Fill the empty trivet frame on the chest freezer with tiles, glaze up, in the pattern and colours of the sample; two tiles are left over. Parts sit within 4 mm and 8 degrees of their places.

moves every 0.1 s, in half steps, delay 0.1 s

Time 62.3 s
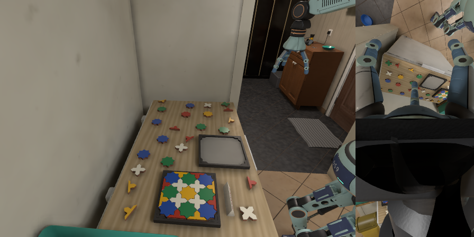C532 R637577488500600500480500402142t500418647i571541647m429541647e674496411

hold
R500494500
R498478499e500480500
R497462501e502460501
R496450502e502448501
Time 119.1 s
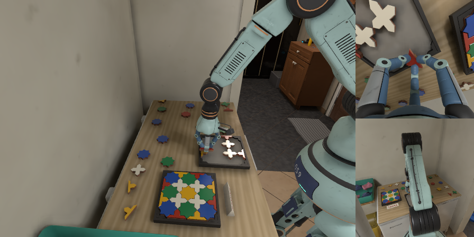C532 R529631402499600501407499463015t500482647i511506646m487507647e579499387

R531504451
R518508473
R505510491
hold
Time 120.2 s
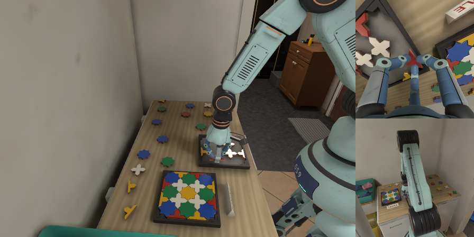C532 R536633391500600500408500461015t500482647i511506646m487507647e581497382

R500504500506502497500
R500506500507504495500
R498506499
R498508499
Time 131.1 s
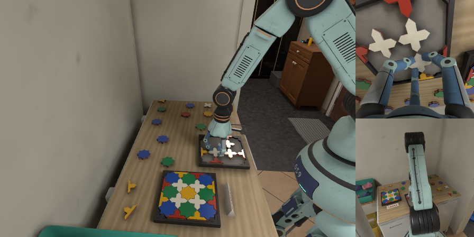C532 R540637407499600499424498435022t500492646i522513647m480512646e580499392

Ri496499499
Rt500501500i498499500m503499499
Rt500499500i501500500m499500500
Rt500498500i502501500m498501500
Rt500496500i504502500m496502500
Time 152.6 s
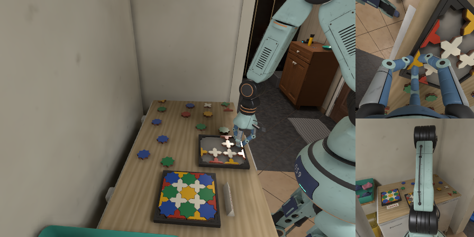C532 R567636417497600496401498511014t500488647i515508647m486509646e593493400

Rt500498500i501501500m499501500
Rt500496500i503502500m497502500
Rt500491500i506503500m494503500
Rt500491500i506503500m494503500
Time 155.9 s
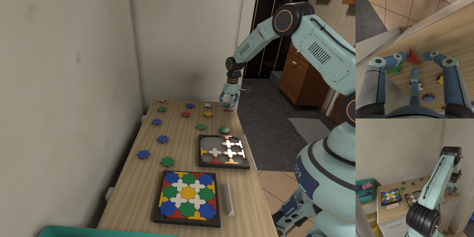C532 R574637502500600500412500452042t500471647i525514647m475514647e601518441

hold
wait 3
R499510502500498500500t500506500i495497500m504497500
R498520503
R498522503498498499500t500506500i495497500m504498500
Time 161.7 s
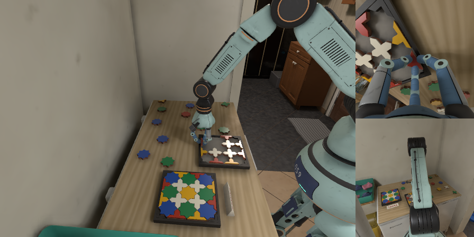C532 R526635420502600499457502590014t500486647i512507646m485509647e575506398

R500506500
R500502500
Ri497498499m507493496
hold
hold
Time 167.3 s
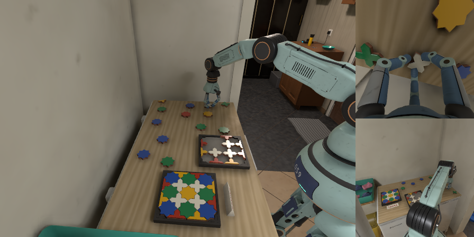C532 R549641516500600500403500524029t500483647i522512647m478512647e590545448

Rt500505500
Rt500505500
Rt500505500
Rt500505500
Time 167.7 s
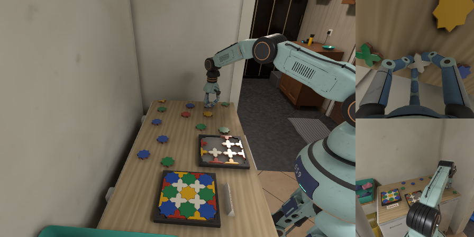C532 R549641516500600500403500524025t500489647i522512647m478512647e590545448

Rt500505500
Rt500502499i497498499m503498499
Rt500503497i493496497m507496497
hold
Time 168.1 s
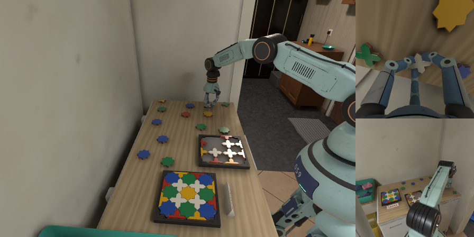C532 R549641516500600500403500524023t500492647i522513647m478513647e590545448

Rt500504498i493496498m507496498
hold
hold
R500484500m506497498
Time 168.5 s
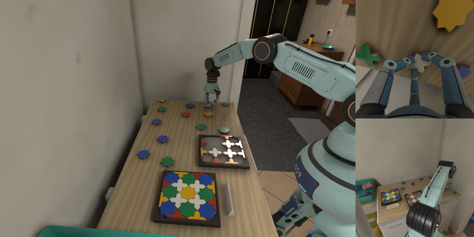C532 R549641516500600500403500524022t500492646i521512647m479512646e590545448

R500466496500502500500
R499456469500508500500
R496458440500516500500
R494470418500518500500
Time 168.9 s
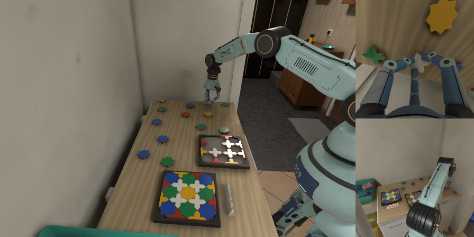C532 R548634512500600500404500528022t500492646i521512647m479512647e590538446

R492486405500518500500
R492496401500518500500
R493498399500518500500
R494500402497518501500
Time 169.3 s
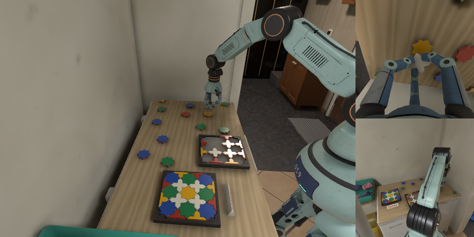C532 R547631492500600501409499541022t500492646i521512647m479512647e589521435

R494500402497518501500
R493500404498516499500
R492500401498516499500
R494498402498518499500
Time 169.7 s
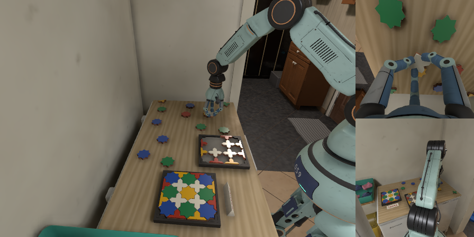C532 R545631470500600501415499552022t500492646i521512647m479512647e588510424

R494498402499518502500
R493500404499518502500
R492500401498518499500
R493500404498518499500
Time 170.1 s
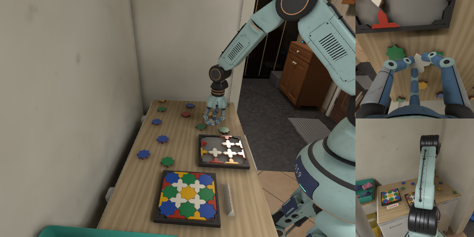C532 R543631448499600501423499564022t500492646i521512647m479512647e587503413

R493500404497518501500
R494500402497516501500
R493502404498516499500
R495502421500514500500
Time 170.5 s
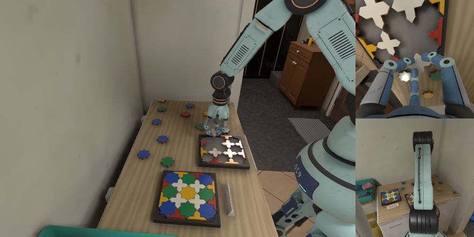C532 R542631427499600500432499573022t500492646i521512647m479512647e585499402

R496504442500508500500
R496506470497504501500
R498510492
hold
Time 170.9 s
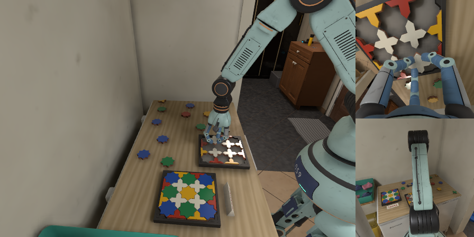C532 R541632417499600500436499577022t500492646i521512647m479512647e584497396

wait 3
R500500500
hold
hold
R501502498502500501500
R503504499503500502500
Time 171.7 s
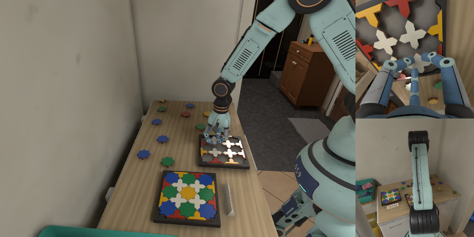C532 R541633417499600500436500577022t500492646i521512647m479512647e584498396

R503506499505498503500
R501508498
R500508500500500500500i493496497m507498497
R499508502
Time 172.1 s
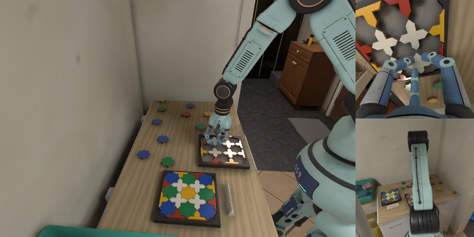C532 R541634417498600502436497577022t500492646i521512647m479512647e583498395

R500510500
R500510500
R500508500
R500508500
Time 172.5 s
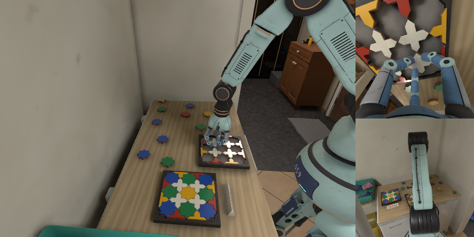C532 R541637417498600502436497577022t500492646i521512647m479512646e582499396

R500508500
hold
hold
hold
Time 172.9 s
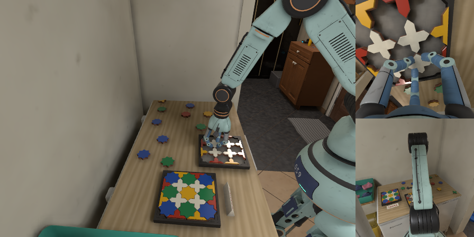C532 R541638417498600502436497577022t500492646i521511647m479512646e581500397

Rt500502499i496498499m503498499
Rt500501500i499500500m501500500
Rt500498500i502501500m498501500
Rt500496500i504502500m496502500
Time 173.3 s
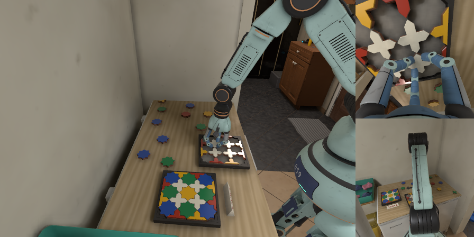C532 R541638417498600502436497577023t500491647i521512647m479513646e581500397

Rt500483500i509505500m491505500
Rt500480500i509506500m491505500
Rt500486500i503502500m496502500
Ri497499500m502499500
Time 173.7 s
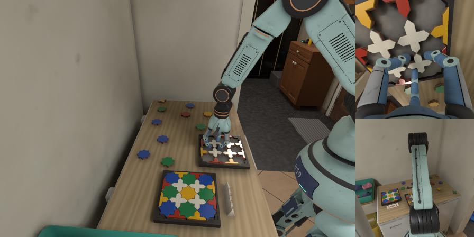C532 R541638417498600502436497577044t500477647i529516647m471517647e581500397

Ri495497500m505497500
hold
hold
hold
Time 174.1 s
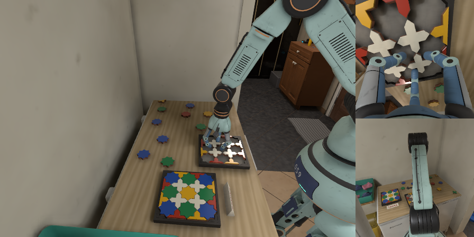C532 R541638417498600502436497577043t500471647i526515647m474515646e581500397

hold
R500484500
R500468500
R501462498
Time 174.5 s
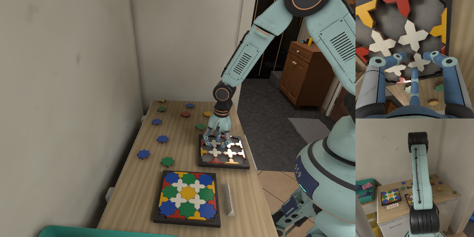C532 R541636417498600502436497577042t500471647i525514647m475515646e582499396

R500464496
R498468487
R498476480
R497488485
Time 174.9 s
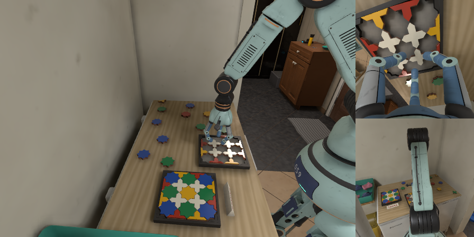C532 R541628415498600502436497577042t500471647i525514647m475515646e587495393

hold
R500500500
hold
hold
B500498500
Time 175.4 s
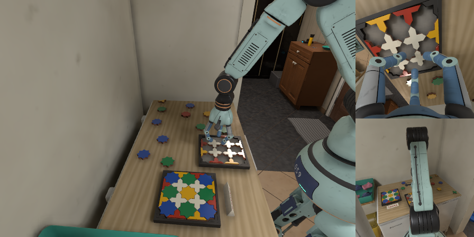C532 R541627413498600502436497577042t500471647i525514647m475515646e588494392

B500495500
B500492500
B500488500
B500484500
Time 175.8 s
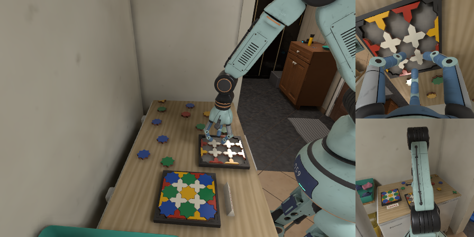C532 R541627415498600502436497577042t500471647i525514647m475515646e588494394

B500481500
B500478501
B500475501
B501473500
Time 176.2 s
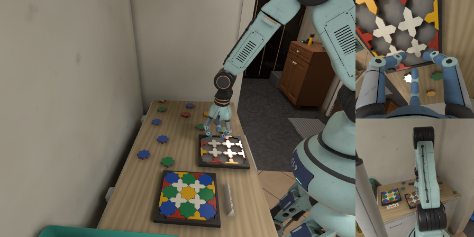C532 R542627423498600502436497577042t500471647i525514647m475515646e588494402

B501471500
B500468501
B500467501
B500465500
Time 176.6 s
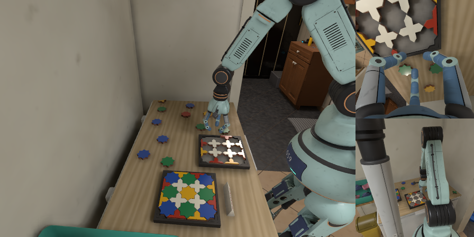C532 R542627435498600502436497577042t500471647i525514647m475515646e589494414

B500463500
B500462501
B500462501
B501462500
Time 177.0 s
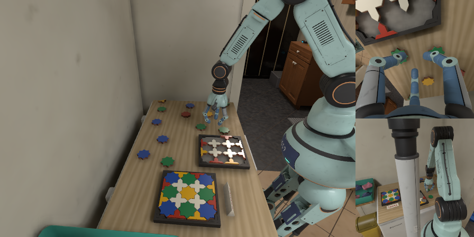C532 R544627451498600502436497576042t500471647i525514647m475515646e591494430

B501461500
B500462501
B500462501
B500463500
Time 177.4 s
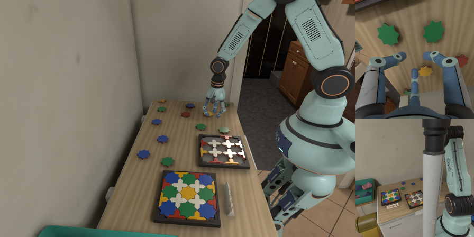C532 R545627468498600502435497576042t500471647i525514647m475515646e592494447

B500464500
B500466501
B501468501
B501470500
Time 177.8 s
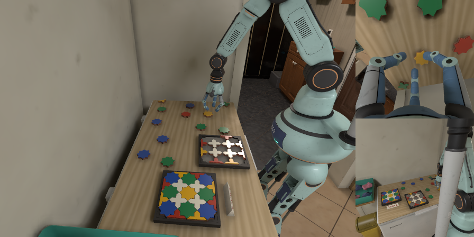C532 R546627484498600502435497576042t500471647i525514647m475515646e593494463

B500472500
B500475500
B500478501
B500481501
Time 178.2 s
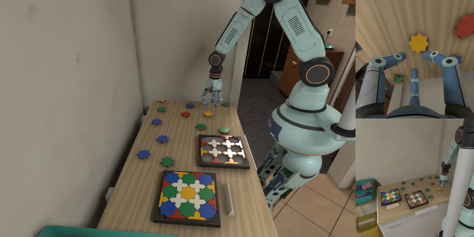C532 R547627496498600502435497576042t500471647i525514647m475515646e594494475

B500484500
B500487500
B500490500
B500494500
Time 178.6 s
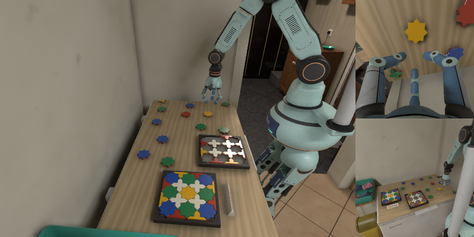C532 R548627503498600502435497576042t500471647i525514647m475515646e595494482

hold
hold
hold
hold
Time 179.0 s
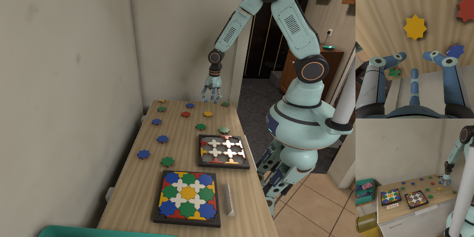C532 R548627505498600502435497576042t500471647i525514647m475515646e595494484

hold
R484500507502488501500
R467502513501476503500
R443504523501472503500
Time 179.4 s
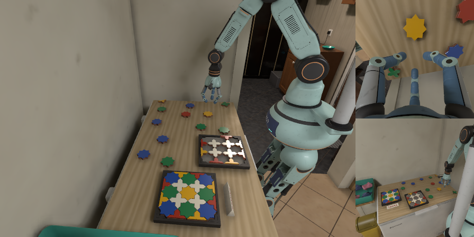C532 R547627505497600502433497574042t500471647i525514647m475515646e594494484

R421506533502472504500
R406506538503472502500
R401506540503472502500
R398508541502472504500
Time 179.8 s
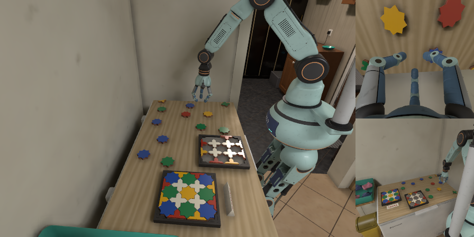C532 R531628512495600503419495558042t500471647i525514647m475515646e587501487

R400508542502472504500
R400506542504472505500
R400506542504474505500
R400506542504474505500
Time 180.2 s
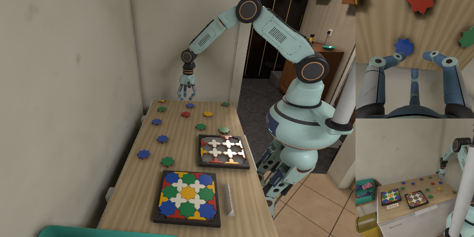C532 R509630521493600503408492539042t500471647i525514647m475515646e577514492

R397508542504472505500
R400508542504472505500
R405510540504474505500
R424516532503480502500
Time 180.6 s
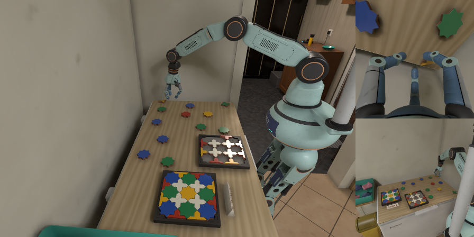C532 R487631530491599504402490519042t500471647i525514647m475515646e567535497

R447524520503486502500
R472520509502492504500
R491512504
hold
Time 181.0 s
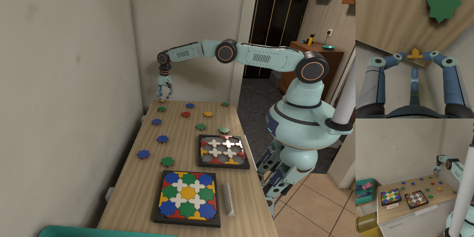C532 R475635535489599505401489508042t500471647i525514647m475515646e561559500

hold
hold
hold
R500500500
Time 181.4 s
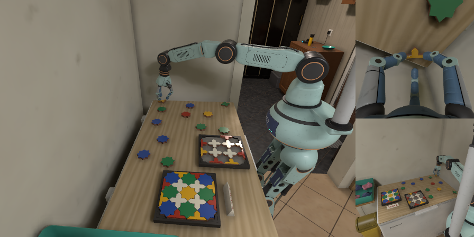C532 R475636535488599505401488508042t500471647i525514647m475515646e561559500

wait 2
R499512497t500505500i495497500m504498500
R498522496
R499524497t500505500i495497500m504498500
R500518500t500505500i495497500m504498500
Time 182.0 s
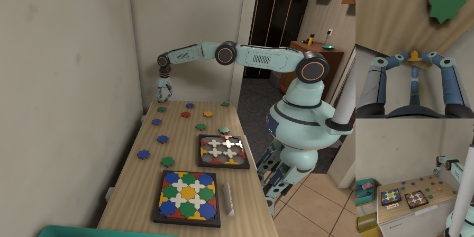C532 R475639535488599505401488508034t500475647i521512647m478513646e561561499

R500510500t500505500i495497500m504498500
Rt500505500i494497500m504497500
Rt500505500i494497499m504497500
Rt500505500i494497499m504497500
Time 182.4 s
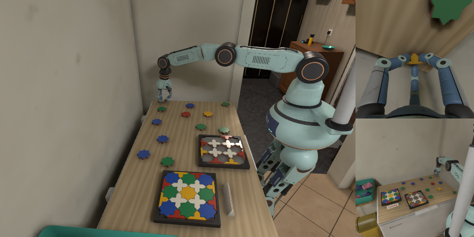C532 R475641535488599505401488508022t500481647i515509647m482510647e561562499

Rt500500499i499499499m504498500
Rt500500499m504498500
Rm504498500
Rm504497500
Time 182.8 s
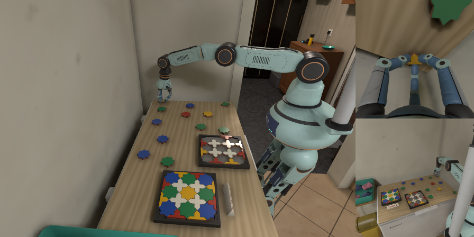C532 R475641535488599505401488508018t500482647i514509647m487508647e561562499

Rm505497500
Rt500502499i497498498m503499498
Rt500505498i493496497m505497496
hold
